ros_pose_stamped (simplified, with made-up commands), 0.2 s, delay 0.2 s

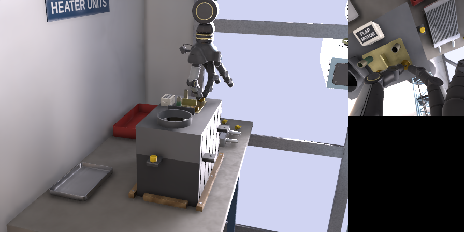R 549 22 281, 0 -1 -100, -44 -90 1, 8, tips 0 -17 175, 30 125 157, 0 15 177, -30 125 157. Base. Camera 276 1221 651, 28 -89 -35, -95 -30 2
pose: {position: {x: 0.5487, y: 0.0223, z: 0.2810}, orientation: {x: 0.974, y: -0.227, z: 0.001, w: 0.004}}
gripper: {position: 0.0078}
thumb: {thumb_x: 0.0000, thumb_y: -0.0165, thumb_z: 0.1753}
index: {index_x: 0.0303, index_y: 0.1248, index_z: 0.1569}
middle: {middle_x: 0.0000, middle_y: 0.0146, middle_z: 0.1775}
ring: {ring_x: -0.0303, ring_y: 0.1250, ring_z: 0.1568}
base: {forward: 0.0000, left: 0.0000, turn_left: 0.000}

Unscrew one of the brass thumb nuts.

pose: {position: {x: 0.5515, y: 0.0219, z: 0.2760}, orientation: {x: 0.962, y: 0.273, z: 0.001, w: 0.004}}
gripper: {position: 0.0075}
thumb: {thumb_x: 0.0000, thumb_y: -0.0168, thumb_z: 0.1764}
index: {index_x: 0.0303, index_y: 0.1244, index_z: 0.1570}
middle: {middle_x: 0.0000, middle_y: 0.0143, middle_z: 0.1783}
ring: {ring_x: -0.0303, ring_y: 0.1250, ring_z: 0.1570}
base: {forward: 0.0002, left: 0.0000, turn_left: 0.000}
